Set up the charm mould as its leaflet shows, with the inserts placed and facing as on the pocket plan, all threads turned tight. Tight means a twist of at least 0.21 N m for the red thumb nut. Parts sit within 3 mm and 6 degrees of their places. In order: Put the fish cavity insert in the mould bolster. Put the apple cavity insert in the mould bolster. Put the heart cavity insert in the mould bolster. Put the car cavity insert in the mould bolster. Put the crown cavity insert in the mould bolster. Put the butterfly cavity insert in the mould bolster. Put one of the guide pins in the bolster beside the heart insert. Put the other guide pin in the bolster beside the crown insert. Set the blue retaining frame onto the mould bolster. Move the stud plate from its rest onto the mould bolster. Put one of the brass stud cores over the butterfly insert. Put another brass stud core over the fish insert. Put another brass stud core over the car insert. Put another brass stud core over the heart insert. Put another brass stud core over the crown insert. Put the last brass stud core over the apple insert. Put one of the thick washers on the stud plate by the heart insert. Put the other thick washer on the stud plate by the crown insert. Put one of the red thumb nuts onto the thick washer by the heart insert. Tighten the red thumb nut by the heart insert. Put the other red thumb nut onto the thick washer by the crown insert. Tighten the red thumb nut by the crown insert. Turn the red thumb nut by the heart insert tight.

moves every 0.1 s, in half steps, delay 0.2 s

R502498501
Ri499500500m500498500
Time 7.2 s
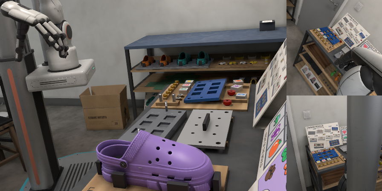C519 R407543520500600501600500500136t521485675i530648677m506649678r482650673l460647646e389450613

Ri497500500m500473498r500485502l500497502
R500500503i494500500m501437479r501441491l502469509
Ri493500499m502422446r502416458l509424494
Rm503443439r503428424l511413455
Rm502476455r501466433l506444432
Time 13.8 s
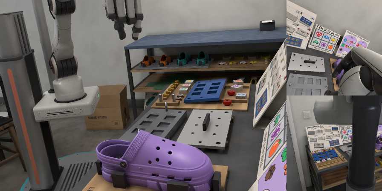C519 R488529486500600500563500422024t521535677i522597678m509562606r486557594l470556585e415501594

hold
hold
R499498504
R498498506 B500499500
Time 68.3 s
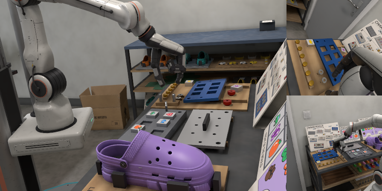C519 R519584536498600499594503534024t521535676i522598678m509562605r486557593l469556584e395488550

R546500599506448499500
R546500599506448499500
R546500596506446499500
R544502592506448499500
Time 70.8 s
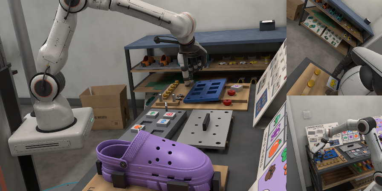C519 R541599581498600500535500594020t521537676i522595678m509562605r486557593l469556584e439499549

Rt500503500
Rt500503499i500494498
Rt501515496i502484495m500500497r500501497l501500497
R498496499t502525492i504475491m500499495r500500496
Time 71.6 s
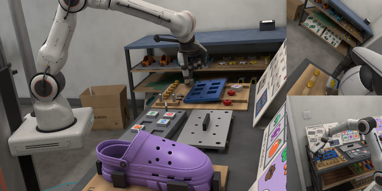C519 R541596581498600500535500594013t522541676i523590678m509561600r486557589l470556581e438498549

R480442442500502500500m500500496r500501496l500501497
R470470409m500500496r500501496l500501497
R464490394500502503500t503527491i503473490m500500496r500501496l500501497
R464498392500502503500t503527492i503474491m500501496r499501497l500501497
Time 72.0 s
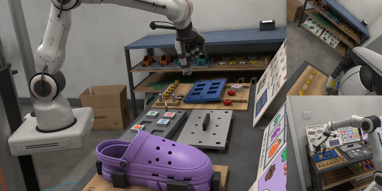C519 R539583572500600500536500593013t522541676i523590678m509562595r486558585l470558576e432495547

R463500390500502503500
R461500392t503525492i504475491m500502498r499502498l500501498
R461500392497502503500i504476492m500502498
R463500393t503523493i504477492
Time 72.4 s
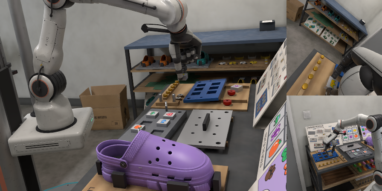C519 R530582546500600502537498593014t522541676i522590678m510563590r486559581l469559573e426494540

R463500393497502503500t502523493i504477493r500502499
R463502390
R463502393499502502500
R464500392i503477493
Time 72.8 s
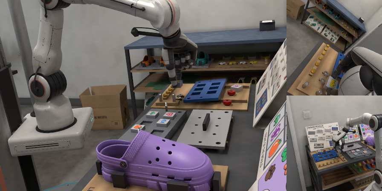C519 R523582526500600502539499592015t522541676i522590678m510564589r486561580l469560572e425493536

R463500393497502503500t502521494i503478493
R463502393t502520494i503479493
R463500393497502503500t502519495i503480494
R464500392499502502500i503481494
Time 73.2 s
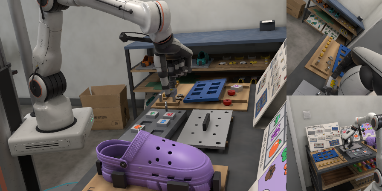C519 R515582503500600502540499591015t522541676i522590678m510564588r486561579l469560572e425495530

R464502392499502502500
R464502394497502503500
R463502396497502503500t502518495i503482494
R464506401499504502500
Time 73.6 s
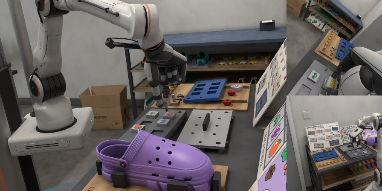C519 R507582480500600502542498591015t522541676i522590678m510564588r486561579l469560572e426498520

R474528427
R484548456t502521494i503480494
R494552482t501523493i503477493
R497542495t502524493
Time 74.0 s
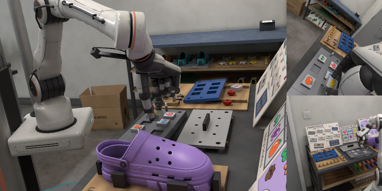C519 R501588462500600502544498590015t522541676i522590678m510564588r486561579l469560572e429505508

R499522502t502523493
Rt502522494i504478493
R499498502
Rt502520494i504479493
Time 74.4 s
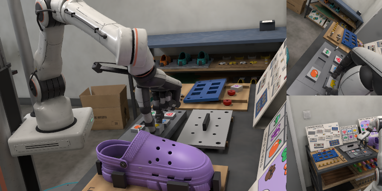C519 R501594461499600502544499590015t522541676i521590678m510564588r486561579l469560572e430506507

Ri503480494
Rt502519495
R497498503t502520494
R499498504i503479493
hold
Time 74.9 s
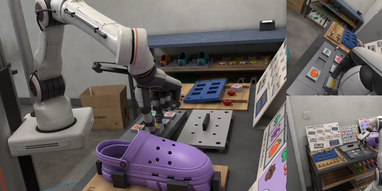C519 R501594461499600501544499590015t522541676i522590678m510564588r486561579l469560572e429506507

hold
hold
R497498503t502522494i503478493
R497500503498502499500
R497502503
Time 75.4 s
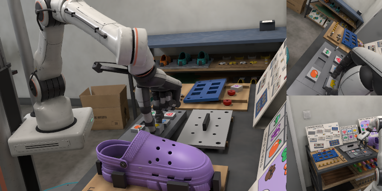C519 R501594461499600501544499590015t522541676i522590678m510564588r486561579l469560572e429506507

R499504502
R499506502i503479493
R499506502
hold
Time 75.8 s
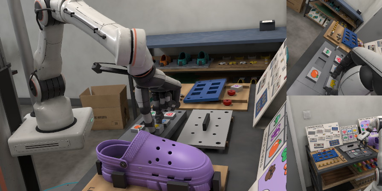C519 R501595461500600501544500590015t522541676i522590678m510564588r486561579l469560572e429505508

hold
hold
Rt501511497i501489497
Rt500499500i500499500
Ri500501500
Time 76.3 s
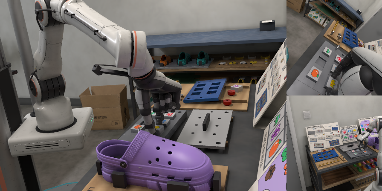C519 R501596461500600501544499590015t521541676i522590678m510564588r486561579l469560572e429505507

Rt500499500i500502500
Rt500499500i500502500
Rt500498500i500503500
Rt500496500i500506500m500498506r500497504l501498504
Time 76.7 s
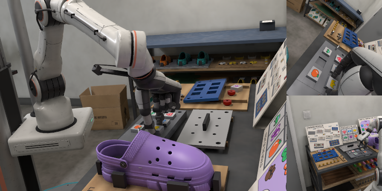C519 R501596461500600501544499590018t521539676i522592678m510564588r486561579l469560572e429505507

Rm500497510r500496505l500498504
Ri499504500m499498512r500497509l501497508
Ri499504500m499500509r500499505l500499505
R499490502m499500507l500500505
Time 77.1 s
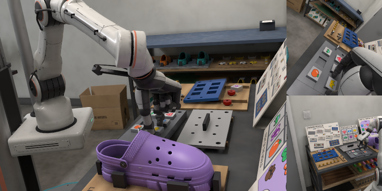C519 R500596461500600501544499590022t521535676i522596678m510562596r486558584l469558576e429505507

R499472504i499504501m500500503r500500503l500500502
R509466515500506500500m500500503l501500502
R526474528500518500500r500500503l501500502
R544486548500530500500i500498500r500500503l501500502
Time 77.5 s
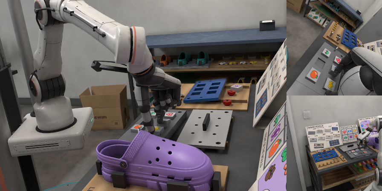C519 R501592462500600501545499589024t521535676i521600678m509561604r486557589l469557581e429505508

R558492565500540500500r500500503l500499502
R568496575498548499500
R571498578500550497500l501499501
R573496579498550496500
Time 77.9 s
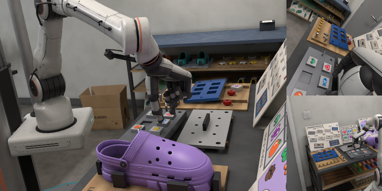C519 R511590472498600501565500576024t521535676i521600679m509561605r486557593l469556584e427501515

R573496579498552496500
R574496580498552496500
R574498580499552494500
R569496576499548494500
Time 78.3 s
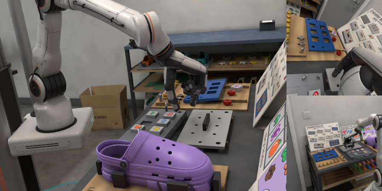C519 R527590489497600502589502546024t521535676i522599678m509561605r486557594l470556585e424495527

R563496569498544496500
R559496563498540496500
R555498560498536496500
R550496556498534496500
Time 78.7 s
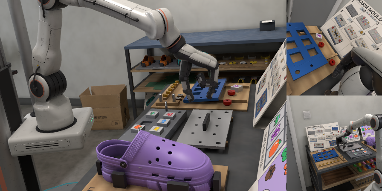C519 R542590504497600502599503512024t521535676i522599678m509561605r486557594l470556585e423493535

R548496552498532496500
R548496552498532496500
R547498553497532497500
R548496552498532499500
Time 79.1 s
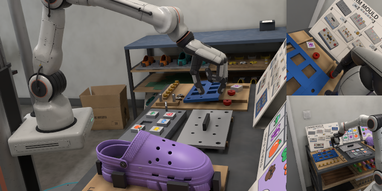C519 R554590515498600502599502486024t521535676i522599678m509561605r486557594l470556585e426493540

R553498555498536499500
R558498559500538497500
R559498563498540499500
R563498569498544499500
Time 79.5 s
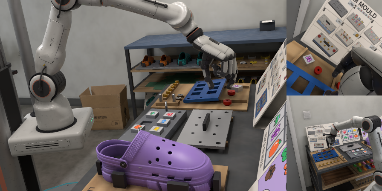C519 R565590527498600502592502461024t521535676i522599678m509561605r486557594l470556585e433496544

R564498570498544499500
R558498562497540500500
R543504545497530500500
R526516526498516499500
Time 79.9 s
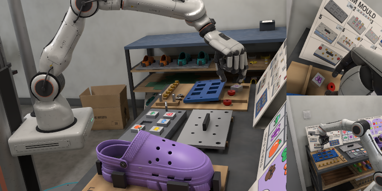C519 R580590542499600502572502431024t521535676i522599678m509561605r486557594l470556585e451507553

R510520510498506499500
R502510501500502500500
R500500500
R498498499
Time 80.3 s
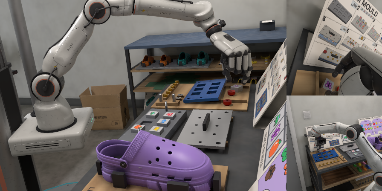C519 R584593546499600500566501425024t521535676i522599678m509561605r486557594l470556585e457512556

hold
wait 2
R498498496
hold
hold
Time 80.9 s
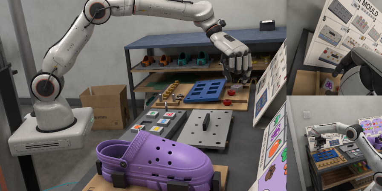C519 R584593546499600501566501425024t521535676i522599678m509561605r486557594l470556585e457512556

hold
R498508499
R500520500
R500528500
R498524499
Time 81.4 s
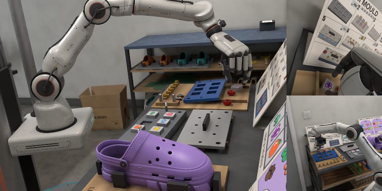C519 R584594545499600501566501425024t521535676i522599678m509561605r486557594l470556585e457512555

R497514500
hold
hold
R498496499
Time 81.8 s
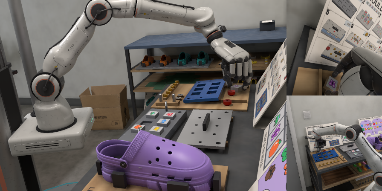C519 R584599545499600501566501425024t521535676i522599678m509561605r486557594l470556585e458513556

Rt500502500i500496499
Rt500504500i500493499
Ri500494500
Rt500503500
Rt500503500i500496500
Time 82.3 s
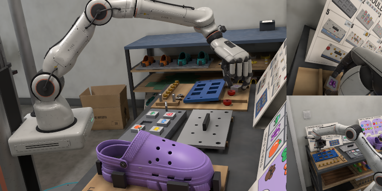C519 R584599546499600501566501425020t521537676i522595678m509561605r486557594l470556585e458513556

Ri500496500
Rt500503500
Rt500504499i500494498
Rt501516496i502483495m500500496r500500496l500501497
Rt502526492i504473491l501500496
R498496499t502528491i504473490m500500495r500500496
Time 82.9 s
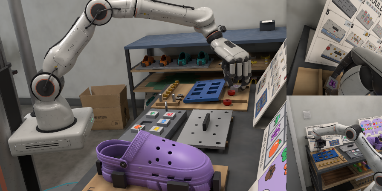C519 R584599546499600501566501425015t521540677i522592679m509561605r486557594l470556585e458513556

R498480499t503528491m500500495r500500496l501501496
R497460497t503527492r500500496l501501496
R492434494t502526492i504475491m500500496r500501496
R483424489500504500500t502525492i504476492m500500496r500501496l500501497
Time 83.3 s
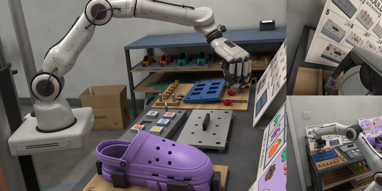C519 R584597546499600501566501425013t521541676i522590678m509562599r486557588l470557579e457512556

R472438480500520500500t502524492i504477492m500500496r500501496l500500497
R461468471500538500500t503523493i504478493m500500496r499501496l500501497
R449490461500550503500m500500496r499501497l500501497
R438496455500554503500t502523493m500501496
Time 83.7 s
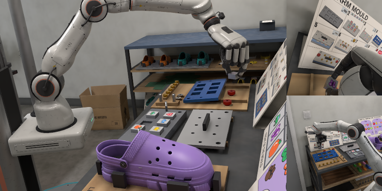C519 R580583542500600501558501418014t521541676i522590678m509562594r486558583l470557575e453509555

R432500450499556502500r500502498l500501498
R432502450497556503500m500502498l500501499
R432500450499558504500
R432500450499558504500i503478493r499502499
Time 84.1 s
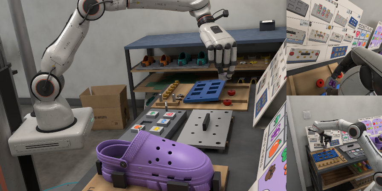C519 R567583533502600501521501402014t521541676i522590678m509563590r486559580l469559572e451507554

R430500449499558504500
R432502450499556504500
R432502450499558504500
R433502449499558504500
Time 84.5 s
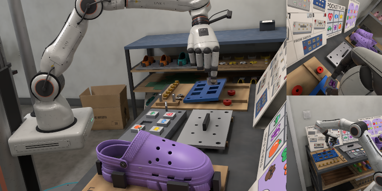C519 R555582524502600501484501401015t521541676i522590678m509564589r486561579l469560572e451506552

R432502450501558506500t503522494i503479493
R430502449501556506500
R432502450500556503500
R432502450500558503500
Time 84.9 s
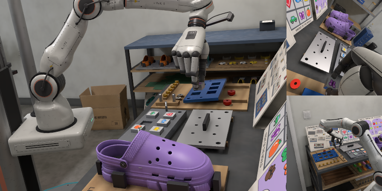C519 R540582514502600500444501417015t521541676i522590678m509564589r485561579l469560572e451506547

R432500450499558504500
R432500450499556504500
R430502449500558503500
R431502449502558504500
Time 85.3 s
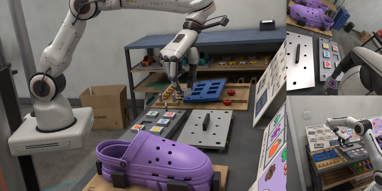C519 R524582502501600500412501453015t522541676i522590678m509564589r485561579l469560572e448505539

R429502451502558504500
R432502453500556503500
R431500452500556503500
R431500452500558503500
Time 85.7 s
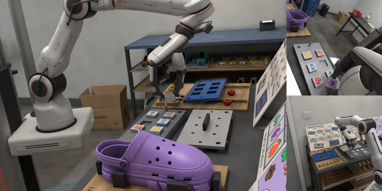C519 R511582493501600500401501488015t522541676i522590678m509564589r485561579l469560572e446504533

R440502457500556503500
R452510467502550501500
R465528477502530501500
R476546486
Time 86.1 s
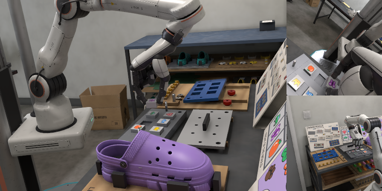C519 R498583483500600499405500530015t522541676i522590678m509564589r485561579l469560572e440503526

R487548494
R496538499
R497520500
hold
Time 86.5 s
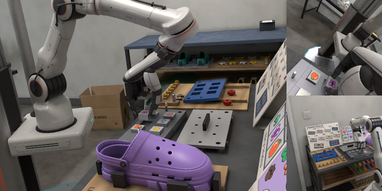C519 R492591480499600500410499543015t522541676i522590678m509564589r485561579l469560572e439504523

hold
hold
hold
R499498502
